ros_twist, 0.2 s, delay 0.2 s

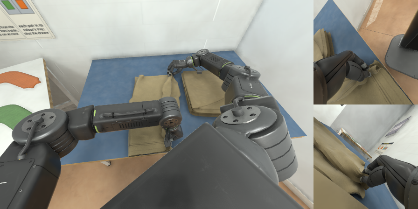R 518 -455 40, 29 45 -85, 45 72 53, 0, tips 13 31 104, 18 43 106, 2 42 107, -11 41 103, -24 42 92. L 224 -188 31, 21 39 -90, 42 79 44, 0, tips 13 -33 104, 18 -45 106, 2 -44 107, -11 -40 103, -24 -42 92. Base. Head -37 54. Camera 111 -47 531, 46 -35 -81, -60 -80 0

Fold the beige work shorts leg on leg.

right_twist: {linear: {x: 0.000, y: 0.000, z: 0.000}, angular: {x: 0.00, y: 0.00, z: 0.00}}
right_gripper: {position: 0.046}
right_thumb: {thumb_x: -0.002, thumb_y: -0.027, thumb_z: -0.002}
right_index: {index_x: -0.001, index_y: 0.033, index_z: -0.010}
right_middle: {middle_x: 0.004, middle_y: 0.022, middle_z: -0.006}
right_ring: {ring_x: 0.002, ring_y: 0.008, ring_z: -0.003}
right_little: {little_x: 0.002, little_y: 0.008, little_z: -0.003}
left_twist: {linear: {x: 0.000, y: 0.000, z: 0.000}, angular: {x: 0.00, y: 0.00, z: 0.00}}
left_gripper: {position: 0.045}
left_thumb: {thumb_x: 0.000, thumb_y: 0.030, thumb_z: -0.001}
left_index: {index_x: -0.001, index_y: -0.020, index_z: -0.005}
left_middle: {middle_x: 0.005, middle_y: -0.016, middle_z: -0.008}
left_ring: {ring_x: 0.004, ring_y: -0.011, ring_z: -0.003}
left_little: {little_x: 0.002, little_y: -0.009, little_z: -0.002}
cmd_vel: {linear: {x: 0.000, y: 0.000}, angular: {z: 0.00}}
head: {pan: 0.00, tilt: 0.00}
